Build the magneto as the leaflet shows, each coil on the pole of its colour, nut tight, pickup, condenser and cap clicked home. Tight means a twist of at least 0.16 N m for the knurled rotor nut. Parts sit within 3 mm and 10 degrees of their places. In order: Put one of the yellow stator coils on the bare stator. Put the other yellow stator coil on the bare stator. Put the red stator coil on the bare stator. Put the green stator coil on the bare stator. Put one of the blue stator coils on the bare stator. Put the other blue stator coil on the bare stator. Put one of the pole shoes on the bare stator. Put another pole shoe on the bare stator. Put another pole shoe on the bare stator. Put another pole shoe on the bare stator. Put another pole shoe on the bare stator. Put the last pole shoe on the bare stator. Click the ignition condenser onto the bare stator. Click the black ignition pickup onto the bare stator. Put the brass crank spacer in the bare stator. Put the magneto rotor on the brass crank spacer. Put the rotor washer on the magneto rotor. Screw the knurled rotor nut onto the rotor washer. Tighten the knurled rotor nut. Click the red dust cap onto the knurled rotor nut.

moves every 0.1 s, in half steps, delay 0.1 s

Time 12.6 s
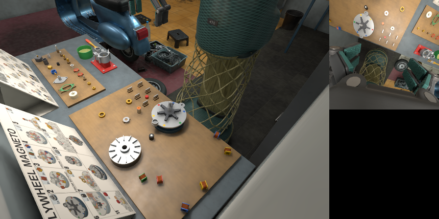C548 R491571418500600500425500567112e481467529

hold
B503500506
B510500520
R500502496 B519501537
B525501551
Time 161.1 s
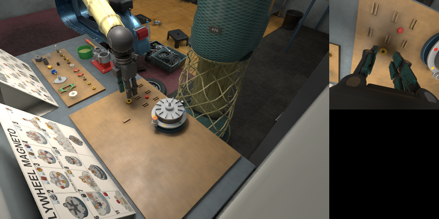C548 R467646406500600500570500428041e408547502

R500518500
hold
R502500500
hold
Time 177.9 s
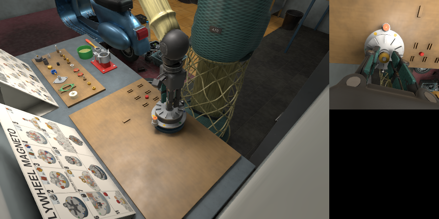C548 R512631381500600500433500575033e456500457

R500500500500390500500
R500500500500390500500e456546504
R502500502500392500500e458548502
R502500500500394500500e462544503
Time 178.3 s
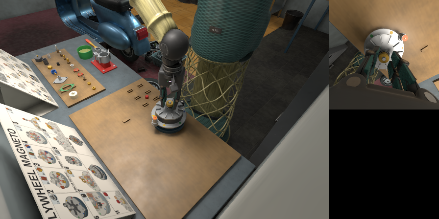C548 R512631381500600500400500501033e446511458

R500500500500394500500
R502502500500396500500e472540502
R502500500500396500500
R500500500500396500500e476536501
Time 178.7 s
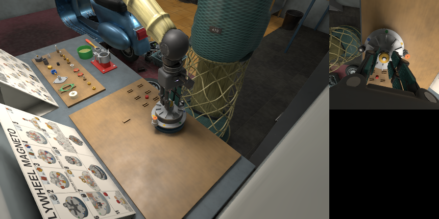C548 R512631381500600500429500430033e440519459

R502500502500396500500e478536501
R500502502500396500500
R500500500500396500500e484532500
R502498500500396500500e482534501
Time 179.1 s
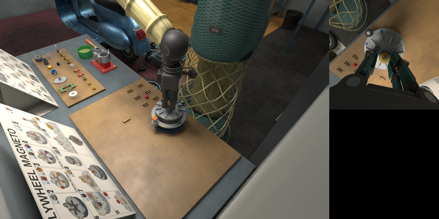C548 R512631381500600500500500400033e435526460

R502502500500398500500
R500500500500398500500e486530500
R500500500500396500500
R500500500500396500500e488526502
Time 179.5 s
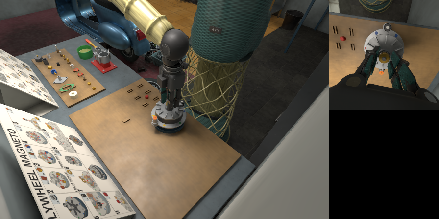C548 R512631381500600500570500429033e432532460

R502500500500396500500
R502500502500396500500e490526499
R502500500500396500500
R500500500500396500500e490524501
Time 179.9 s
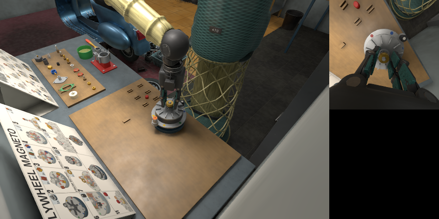C548 R512631381500600500600500500033e430537460

R500500500500402500500
R500500500500426500500e494516501
R502500500500452500468
R502500500500476500500
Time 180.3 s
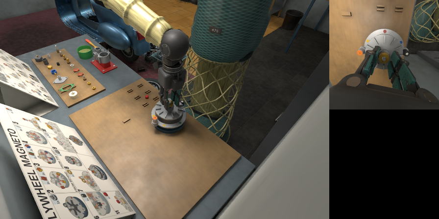C548 R512631381500600500584500554032e429541460

hold
hold
hold
hold
R502500502500524500500
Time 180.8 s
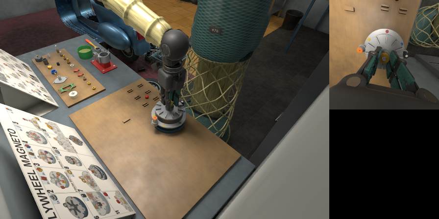C548 R512631380500600500583500556024e429541460

R502500502500552500500e502494500
R502500502500578500500
R500500502500596500500e506484499
R502500502500604500500
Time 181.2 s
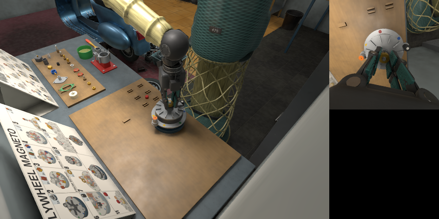C548 R512631380500600500600500506024e430538460

R500500502500604500500e508480501
R500500502500604500500
R500500502500606500500e510480499
R502500502500606500500
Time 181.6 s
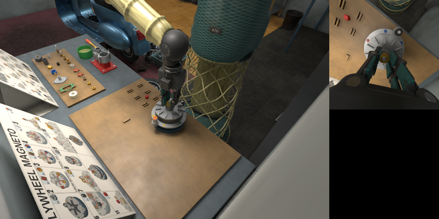C548 R512631380500600500575500434024e432533460

R500500500500606500500e512474498
R500500500500604500500
R500500500500604500500e514474500
R500500500500604500500
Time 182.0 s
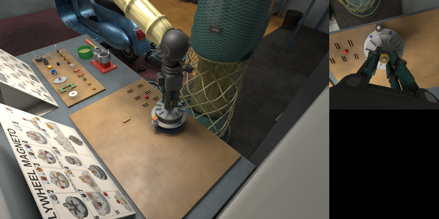C548 R512631380500600500506500400024e435527459

R500500500500604500500e516470500
R500500500500604500500e516470500
R500500500500604500500e520468499
R500500500500604500500e522466499
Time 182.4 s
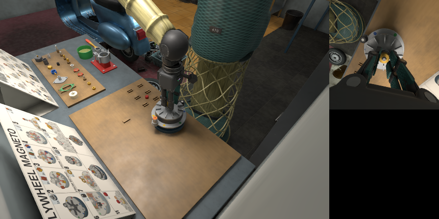C548 R512631381500600500433500425024e439520459

R500500500500604502500e524464497
R500498500500604502500
R500498500500604500500e530460498
R500498500500606500500e532462497
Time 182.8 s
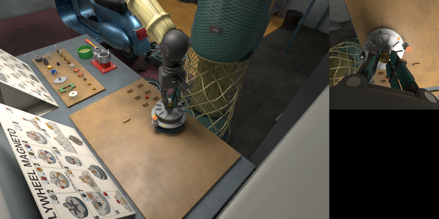C548 R512631381500600500400500495024e445512458

R500498500500608500500e538458497
R500498500500610500500e542454496
R500498500500610500500e546454496
R500498500500608500500e552452495
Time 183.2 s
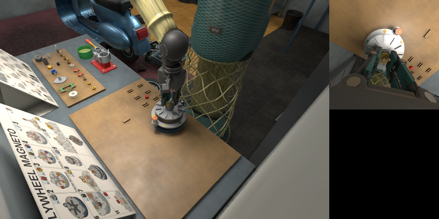C548 R512631381500600500428500570024e453503457

R500498500500600500500e552454495
R500498500500576502500
R500498500500548502500e528478498
R500498500500522500500
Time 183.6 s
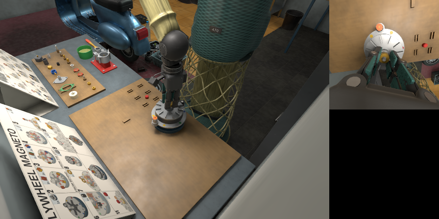C548 R512631381500600500478500598024e462495456

hold
hold
R500498500500498502510
R500498500500498500509
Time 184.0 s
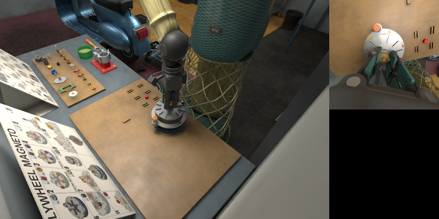C548 R512631381500600500480500598027e462495456

R500498500500500500500
hold
R500500500500492500500
R502500500500470500500
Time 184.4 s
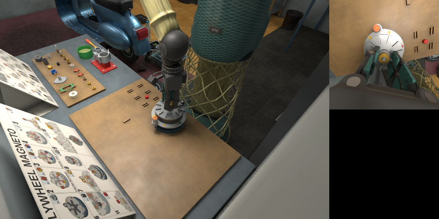C548 R512631381500600500478500598033e462495457

R500500500500444500500e468526503
R500500500500414500500
R500502500500394500500e446548506
R500500500500390500500e446552506
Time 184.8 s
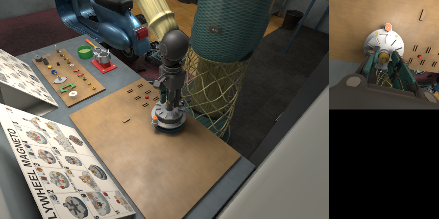C548 R512631381500600500427500569033e453502457

R500500502500392500500e452550505
R502500502500392500500e460546504
R502500500500392500500
R502500498500394500500e470542500
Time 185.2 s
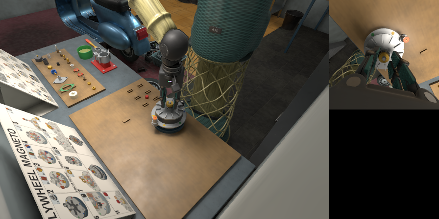C548 R512631381500600500400500493033e444512459

R502500500500396500500
R500502502500396500500e474538502
R500500502500396500500e474540502
R502500500500396500500
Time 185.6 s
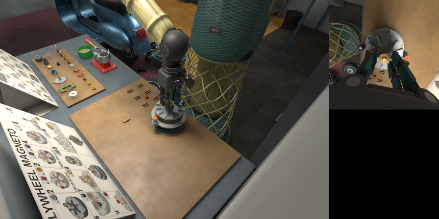C548 R512631381500600500435500424033e438521459

R500500500500396500500e482532501
R502500500500396500500e482534501
R500500500500396500500e484532500
R500502500500396500500
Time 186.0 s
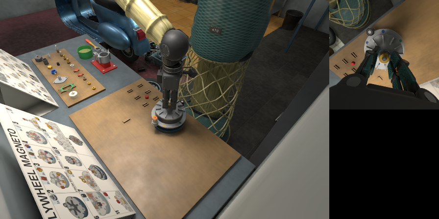C548 R512631381500600500508500400033e434528459

R502500500500398500500e484528502
R502500500500396500500
R500500500500396500500e486528502
R500500500500396500500
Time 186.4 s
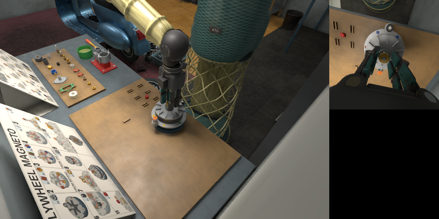C548 R512631380500600500576500435033e432533460

R502502502500396500500e488526502
R502500500500396500500
R500500500500396500500e488526502
R500500500500396500500
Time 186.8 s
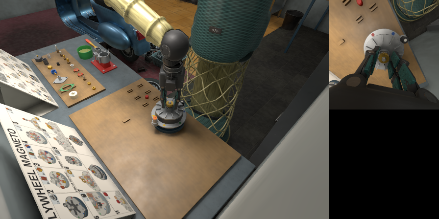C548 R512631381500600500600500508033e429538460

R500500500500410500500e492518501
R502500500500436500500
R502500502500462500467
hold
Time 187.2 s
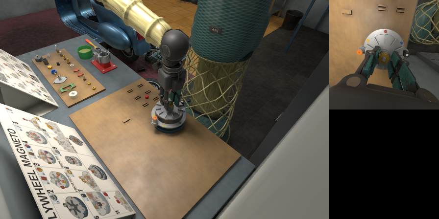C548 R512631381500600500583500556033e428541460

hold
hold
hold
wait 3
R502500500502524500500e498502500
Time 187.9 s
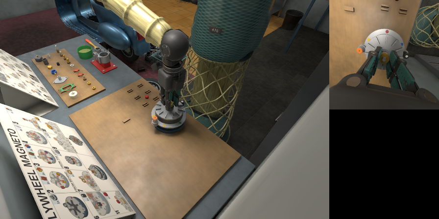C548 R512631381500600500583501556024e428541460

R502500500500552500500
R502500500500578500500e506484499
R502500500500596500500e506484499
R502500500500602500500
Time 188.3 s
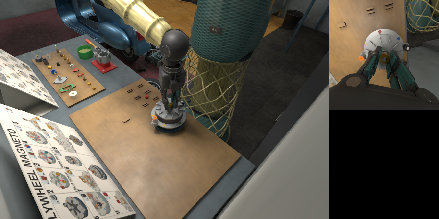C548 R512631381500600500600500505024e429538460

R502500500500602500500e508478501
R500500500500604500500
R500500500500604500500e508478501
R500500500500604500500e508480499
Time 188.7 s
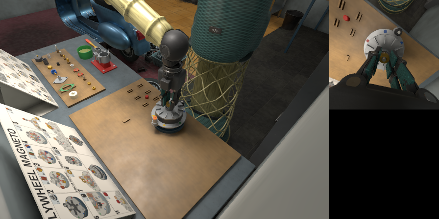C548 R512631381500600500575500434024e432533460

R500500500500604500500e512476498
R500500500500604500500e514474498
R500500500500604502500e512474500
R500500500500604502500
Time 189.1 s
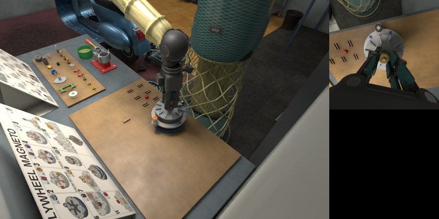C548 R512631380500600500506500400024e434528459

R500500500500604500500e518468499
R500500500500604500500e516470500
R500500500500604500500e518470497
R500500500500604500500e522466497
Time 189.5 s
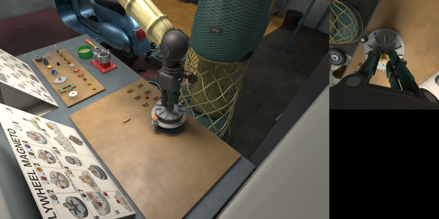C548 R512631380500600500426500432024e438521459

R500498500500604502500e524464499
R500498500500604502500
R500498500500604500500e530460498
R500498500500606500500e530462498
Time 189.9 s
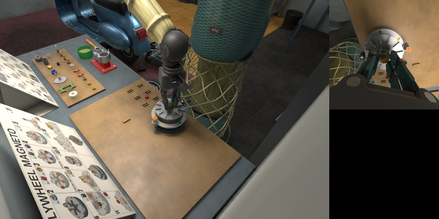C548 R512631380500600500400500495024e444513458

R500498500500608500500e534458497
R500498500500610500500e540454496
R500498500500610500500e546452496
R500498500500608500500e548452497
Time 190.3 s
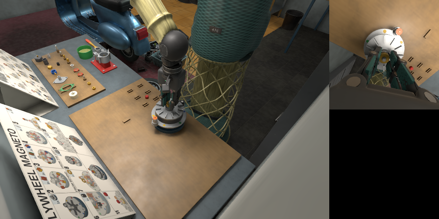C548 R512632381500600500428500570024e452504457

R500498500500600500500e550456495
R500498500500576502500
R500498500500548502500e526478498
R500498500500522500500
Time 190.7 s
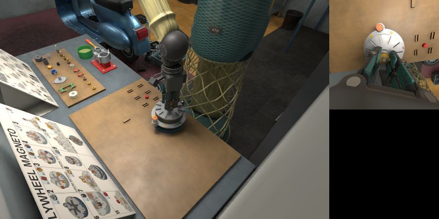C548 R512632381500600500480500598024e461496456

hold
hold
R500498500500500500510
R500498500500500500508
